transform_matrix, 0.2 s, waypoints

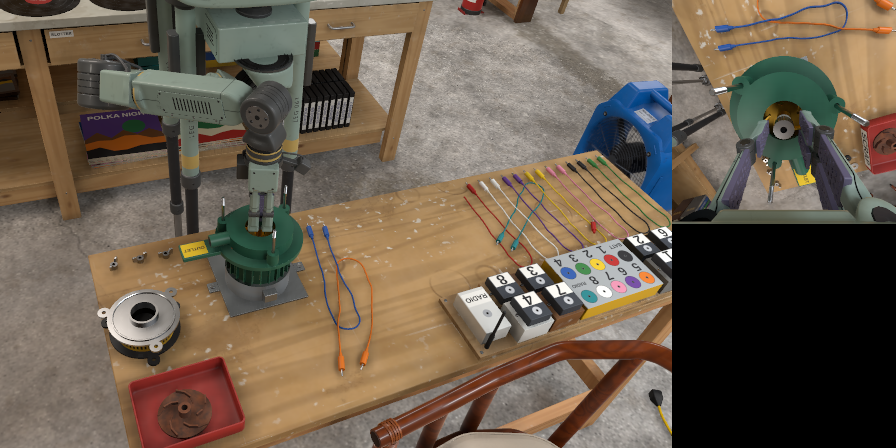R 554 -114 187, 0 0 -100, 95 -32 0, 38. Base. Camera 1357 -430 998, -62 38 -69, 41 90 13
matrix: 0.319 0.948 -0.004 0.554 0.948 -0.319 0.001 -0.114 0.000 -0.005 -1.000 0.187; gripper: 0.038
base: 0.000 0.000 0.000

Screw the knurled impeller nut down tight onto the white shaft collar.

matrix: -0.584 0.812 -0.003 0.554 0.812 0.584 0.004 -0.114 0.005 0.001 -1.000 0.187
base: -0.001 0.000 0.000
